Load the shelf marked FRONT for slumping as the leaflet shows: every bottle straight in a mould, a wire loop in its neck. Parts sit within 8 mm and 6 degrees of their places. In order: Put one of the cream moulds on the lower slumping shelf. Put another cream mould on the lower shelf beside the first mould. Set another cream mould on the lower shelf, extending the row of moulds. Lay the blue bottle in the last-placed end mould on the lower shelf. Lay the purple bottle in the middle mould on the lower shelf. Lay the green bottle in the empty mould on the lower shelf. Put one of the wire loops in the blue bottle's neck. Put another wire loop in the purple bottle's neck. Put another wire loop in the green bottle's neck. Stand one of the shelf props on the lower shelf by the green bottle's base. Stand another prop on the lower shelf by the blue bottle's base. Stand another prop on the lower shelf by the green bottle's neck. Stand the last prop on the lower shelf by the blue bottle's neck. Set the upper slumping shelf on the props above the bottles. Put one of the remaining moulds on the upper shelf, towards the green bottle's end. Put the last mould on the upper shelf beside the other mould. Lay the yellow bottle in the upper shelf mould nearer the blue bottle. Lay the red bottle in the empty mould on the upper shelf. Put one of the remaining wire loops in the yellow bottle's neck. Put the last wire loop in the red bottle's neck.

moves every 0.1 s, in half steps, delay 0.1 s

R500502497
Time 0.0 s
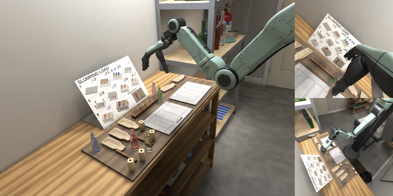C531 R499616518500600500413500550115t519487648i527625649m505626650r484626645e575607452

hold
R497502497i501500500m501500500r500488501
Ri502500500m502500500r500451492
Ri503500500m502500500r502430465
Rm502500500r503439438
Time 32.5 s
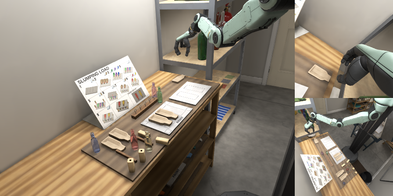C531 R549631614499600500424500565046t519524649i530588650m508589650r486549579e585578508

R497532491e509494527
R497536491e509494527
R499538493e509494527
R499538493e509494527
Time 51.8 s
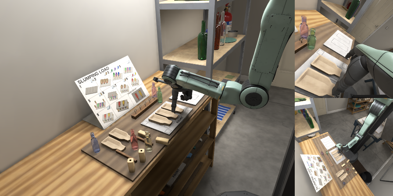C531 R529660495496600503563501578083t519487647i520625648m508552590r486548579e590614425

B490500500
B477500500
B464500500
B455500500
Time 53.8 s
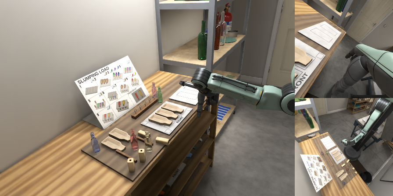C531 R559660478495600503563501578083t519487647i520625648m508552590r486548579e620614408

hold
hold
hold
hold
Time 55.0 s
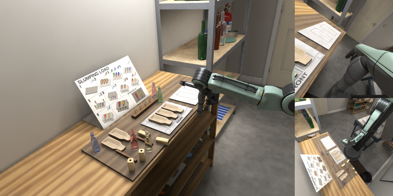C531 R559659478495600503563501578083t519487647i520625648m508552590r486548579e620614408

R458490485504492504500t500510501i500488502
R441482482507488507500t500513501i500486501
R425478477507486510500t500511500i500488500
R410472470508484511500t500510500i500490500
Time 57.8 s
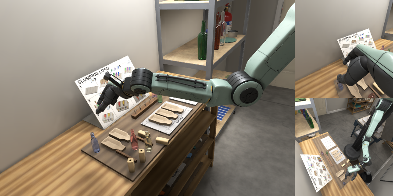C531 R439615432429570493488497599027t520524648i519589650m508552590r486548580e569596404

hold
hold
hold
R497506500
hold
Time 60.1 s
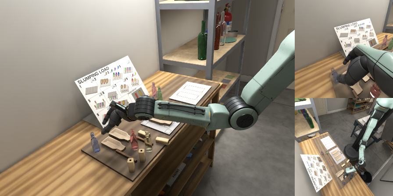C531 R439643432429570493488497599027t520524648i519589650m508552590r486548580e569621404

R497538500e511548512
R496528499e510542510
R497514497
hold
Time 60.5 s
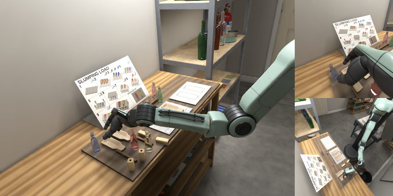C531 R439649433429570493488497599027t520524648i519589650m508552590r486548580e569629404

hold
hold
hold
R486516503t500501500i500498499
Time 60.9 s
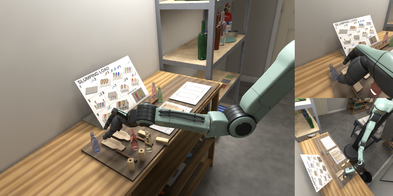C531 R439649432429570493488497599027t520524648i519589650m508552590r486548580e569630404

R476530504499500499500
R463542505i500499500
R455548505
R456546501
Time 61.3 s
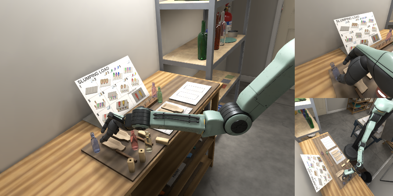C531 R433656433430571493488498599026t520525648i520587650m508552590r486548580e565627405

R463540496500498500500
R472530497
R480522500
R486516497
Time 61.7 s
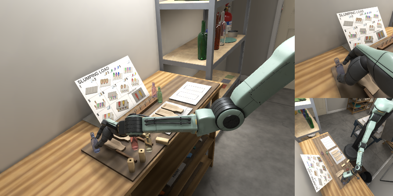C531 R426662433430570492486498599026t520525648i520588650m508552590r486548580e558621405

R490512498
R493508498
hold
hold
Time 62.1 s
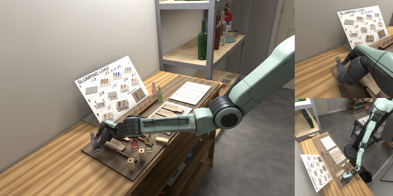C531 R425664433430570492487498599026t520525648i520588650m508552590r486548580e556619405

hold
R496506499t499502501i500496500
Rt500504500i501494500
Rt500504500
Rt500505500i500494500
Rt500504500i500494500
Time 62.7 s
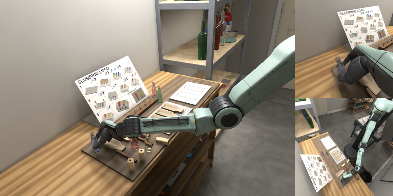C531 R425664433430571492487498599020t520528649i520583650m508552590r486548580e556619405

Rt500504500i500494500
Rt500504500i501494500
Rt500501500i500498500
Rt500506499i501494498m500500499r500501499
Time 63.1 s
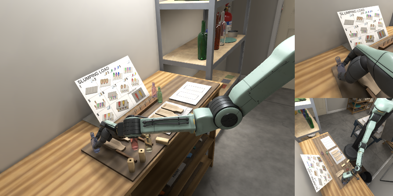C531 R425664433430570492487498599014t520531649i521577651m508552590r486548580e556619405

Rt501511497i502489496m500499496r500500497
Rt501515496i502486495r500500496
Ri502487496m500500496
Ri502486496m500500496r500500497
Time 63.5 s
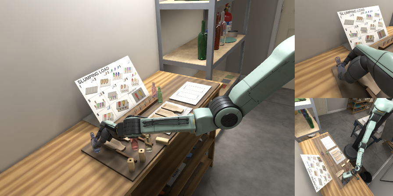C531 R425664433430571492487498599012t520533649i521576650m508551586r486548576e556619405

Rm500500496r500500497
R496496499m500500496r500500497
R497478500m500500496r500501497
R506466506500494494500m500500496r500501497
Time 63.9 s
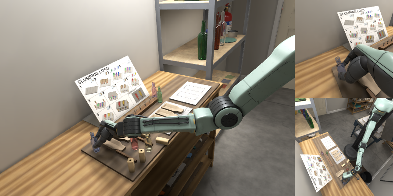C531 R425662433430571492487498599012t520533649i521576650m508552581r486548573e556619405

R521466519502484487500
R531470529503474483500m500501497r500501497
R536476532506468480500
R540484533507466479500
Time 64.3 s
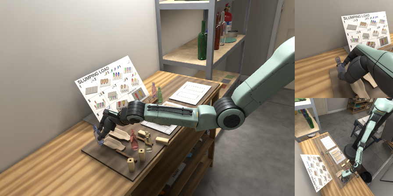C531 R431654438439577484472498596012t520533649i521576650m509552577r486550569e560623408

R543490536509464478500m500501499r500502499
R545492538510460476500
R547494538513458476500
R553498541516458476500
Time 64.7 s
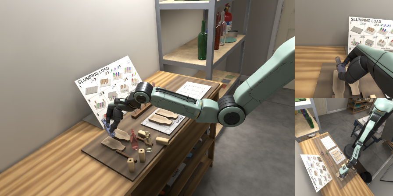C531 R442652446459588476446498584013t520533649i521576650m509554576r486552568e565626416

R557500545519454476500
R560500545522452476500
R561502544526452478500
R561504544527450479500
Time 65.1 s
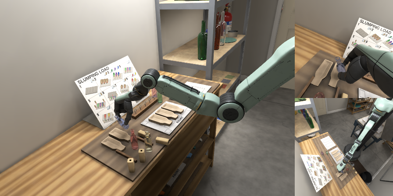C531 R457651456483596480420498559013t520533649i521576650m509554576r486552568e568627423

R563504542529450481500
R566506542530450485500
R568508542531450489500
R568508542533450491500
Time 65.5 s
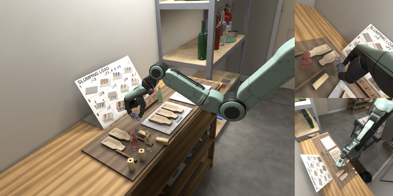C531 R472652467498600500403498524013t520533649i521576650m509554576r486552568e573629428

R568508542533450494500
R568510542534450498500
R571512542534452501500
R573512541532452505500
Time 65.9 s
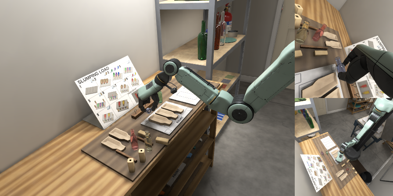C531 R488653478494597525401498485013t520533649i521576650m509554576r486552568e583634430

R570512541531452506500
R570512541530454508500
R570514541528454512500
R567516541525456515500
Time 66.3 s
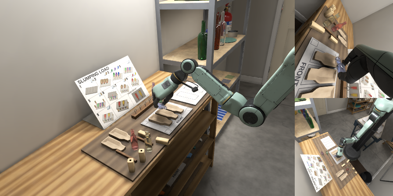C531 R503654489475587542413499450013t520533649i521576650m509554576r486552568e596640430

R564518541524458516500
R559518538521462513500
R545518529515470510500
R531516520511478509500
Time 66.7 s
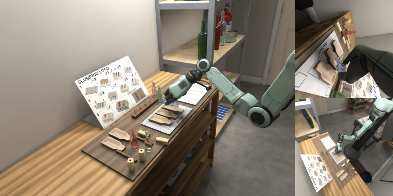C531 R516657498451575544433500426013t520533649i521576650m509554576r486552568e607642431

R517514512506486506500
R508510506503492503500
R506510503t502514497i502487497
R503508500
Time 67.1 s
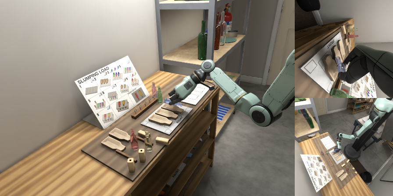C531 R520659501443571541441499419013t520533649i521576650m509554576r486552568e609643432

R499506499501500499500
R499506499
hold
hold
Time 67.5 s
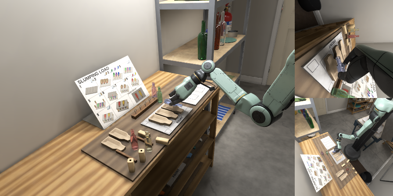C531 R520660501443571542441500419013t521533649i521576650m509554576r486552568e609643432

hold
hold
R497500497
hold
R500500497
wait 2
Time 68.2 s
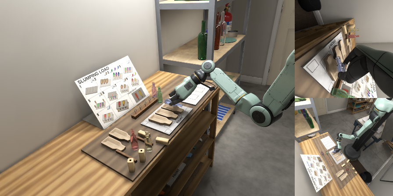C531 R520660501443571542441500419013t521533649i521576650m509554576r486552568e610643432

R499516499501496501500
R497528500501494504500
R497528500
R499522499
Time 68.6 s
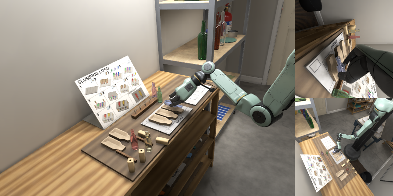C531 R520663501441570541443500418013t521533649i521576650m509554576r486552568e610643432

R500516497
R499510499
hold
hold
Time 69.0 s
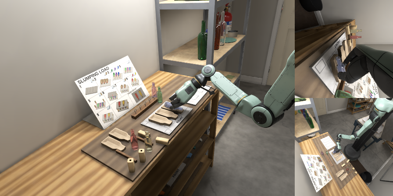C531 R520666501441570541443499418013t521533649i521576650m509554576r486552568e611643431

hold
Rt500507498i501493498
Rt499500500i500499500
Rt500499500i500501500
hold
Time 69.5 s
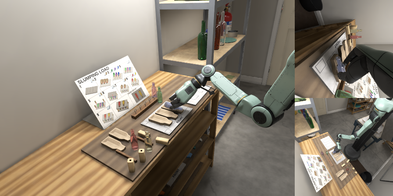C531 R520666501441570541443499418014t520532649i521577650m509554576r486552568e610643431

Rt500499500i500501500
Rt500499500i500501500
Rt500495500i499505500m500500501r500500501
Ri499506500m500499506r500498505
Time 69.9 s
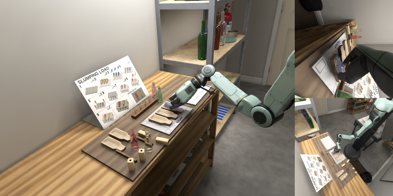C531 R520666501441570541443499418016t520531649i521578651m509554576r486552568e610643431

Rt499497500m500500507r500497508
Rt499500500m499500507r500497508
Rm499501505r500499506
Rt500501500m500501504r500500504
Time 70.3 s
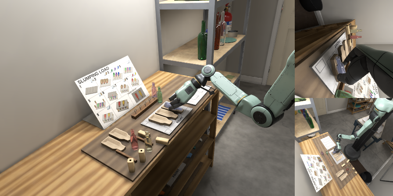C531 R520666501441570541443499418023t520527649i520585651m508553583r486549575e610643431

Rm500500503
Rm500500503
hold
Ri500499499m500500502
hold
R499494499t500498500i500502500m500499502
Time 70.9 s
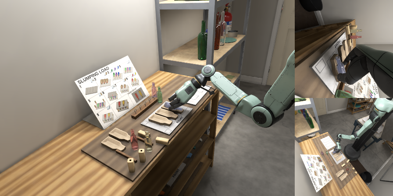C531 R520666501441570541443499418022t520528649i520585650m508553588r486549579e610643431

R499476499t500496500i500505500r500500501
R496454501499504496500
R491432511495512491500
R487428524486524486500
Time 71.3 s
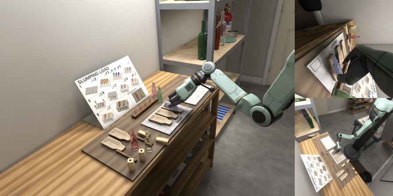C531 R520660502442570541442500419026t519525649i520588650m508552590r486549580e609642432

R481436535478538480500
R478450543475544477500
R476462548471546478500
R476472548469548482500
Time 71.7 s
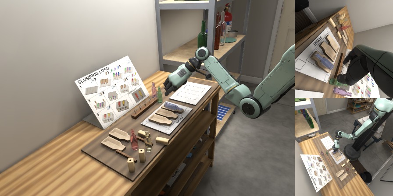C531 R518646509464583542423499436028t519524649i520589650m508552590r486549580e600637443

R481478549469548485500
R482484548468546487500
R481488549466546491500
R482490551465546495500
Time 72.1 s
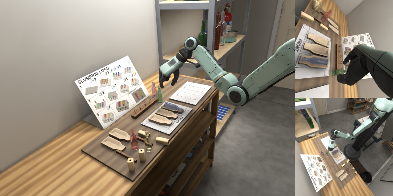C531 R514641520490596528405499469028t519524649i520589650m508552590r486549580e590627454

R485492551465546498500
R486496552467546501500
R489498552467548504500
R489500552466548508500
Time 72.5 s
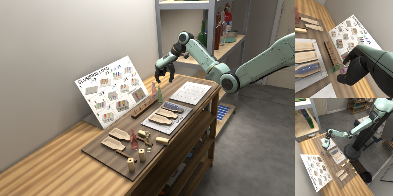C531 R511639531499600502400499504028t519524649i520589650m508552590r486549580e585617465

R489502549467546512500
R492504549470548515500
R492506549470548518500
R493512548471546519500
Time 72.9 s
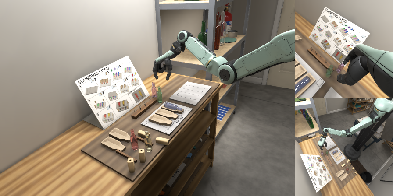C531 R508639542488597478409498541028t519524649i520589650m508552590r486549580e585610473

R493516545474546522500
R495524538480542522500
R497530528484534518500
R498530518488526514500
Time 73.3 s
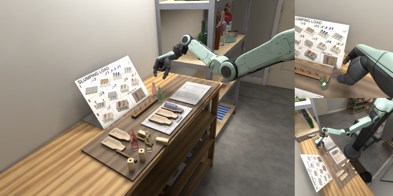C531 R505641552465587466428498569028t519524649i520589650m508552590r486549580e588609475

R498528510496516510500
R499524501500508506500
R500518497
R500510497
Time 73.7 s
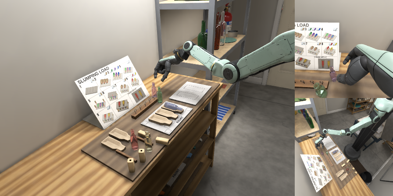C531 R504647555454582466438498578028t519524649i520589650m508552590r486549580e590611474

R499504496500500500500
hold
R499500496
hold
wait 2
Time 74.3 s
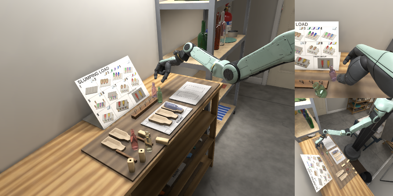C531 R504648556453582466438497579028t519524649i520589650m508552590r486549580e590612474

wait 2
R493512490t500502500
R485526484t500501500i499498500
R476540478
R474548475
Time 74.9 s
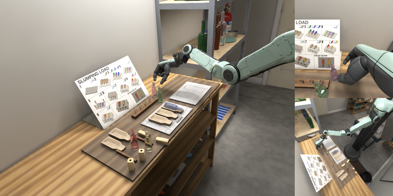C531 R502651554453582466438497578026t520525649i520588650m508552590r486549580e590612473

R475548474i500499500
R478542477
R483530483501500499500
R489520488
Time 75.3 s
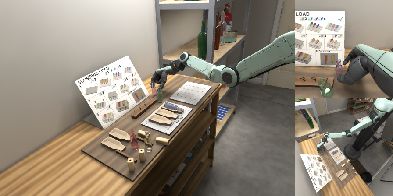C531 R497661549454582466438498578026t520525649i519588650m508552590r486549580e588614470

R492512491
R495508491
hold
hold
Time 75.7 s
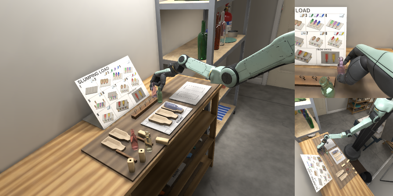C531 R495664548454582466438498578026t520525649i519588650m508552590r486549580e587614470

hold
Rt500504500i500496500
Rt500505500i500495500
Rt500505500
Rt500505500i501495500
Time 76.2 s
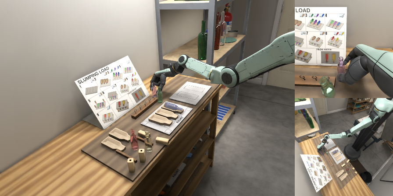C531 R495663548454582466438497578022t520528649i520585650m508552590r486549580e587614470

Rt500505500i501495500
Rt500505500i501495500
Rt500505500i500495500
Rt500500499i500499500
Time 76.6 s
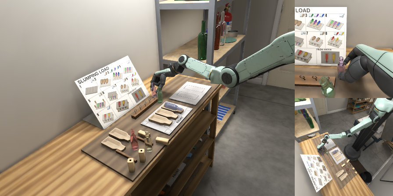C531 R495663548454582466438497578014t520533649i521580650m508552590r486549580e587614470

Rt500504499i500496499m500500499r500500499
Rt500508498i501492498m500499496r500500496
hold
Rt500509498i501492498m500500496r500500496
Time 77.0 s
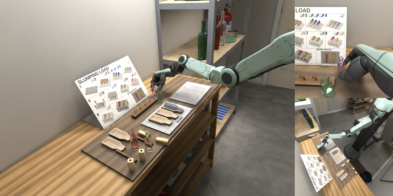C531 R495663548454582466438497578011t520535649i521578650m508552588r486549578e587614470

R500490494t501509498i501491498m500500496r500500497
R499474496m500500496r500500497
R499450496503498500500m500500496r500500497
R499424490509494497500t501510498m500500496r500501497
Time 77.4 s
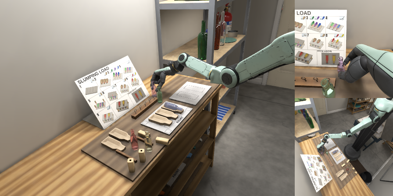C531 R495659548454582466438497578011t519535649i520577650m508552583r486549574e587614469

R498416480520484498500t502511497i502489497m500500496r500501497
R495422469535472499500t502513497i502488497m500500496r500501497
R494436462545466501500t502514496i502487496m500501497r500501497
R495444460549464502500i502486496
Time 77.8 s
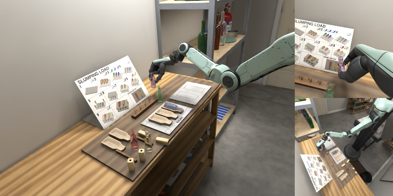C531 R495642544458588478427482566010t520535649i521577650m508552578r486550570e587617467

R497452459549462502500t501514496m500502499r500501498
R499458459548462501500r500501499
R502464456548464501500
R504468452548466501500
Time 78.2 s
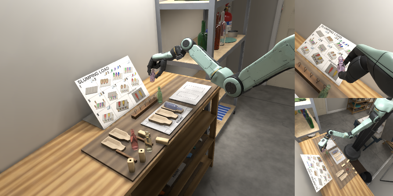C531 R496631537459591502414461532011t519536648i521577650m508554576r486551568e589622461

R505476448548464498500
R508484445548464498500
R510492444548464498500
R513504438548464495500
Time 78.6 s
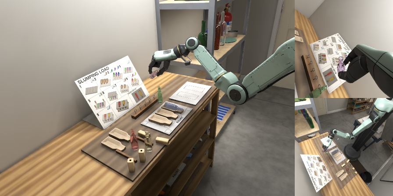C531 R498625527455586525411456492011t519536648i521577650m508554576r486552567e592628455

R517516434548464495500
R518528430547464494500
R523538423545462492500
R527550416545460492500
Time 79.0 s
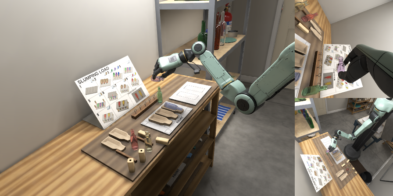C531 R502628513448574543417469453011t519536648i521577650m508554576r486552567e597635445

R529562411543460495500
R531572409540460495500
R530578419534464495500
R520586440523474498500
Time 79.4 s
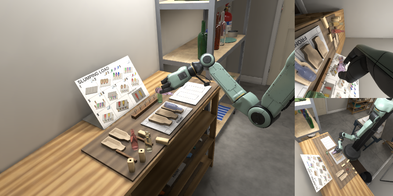C531 R509640494436560548435492424011t519536648i521577650m508554576r486552567e607643430

R511584462511484497500
R505568482504492499500
R502548493501498499500
R500530497
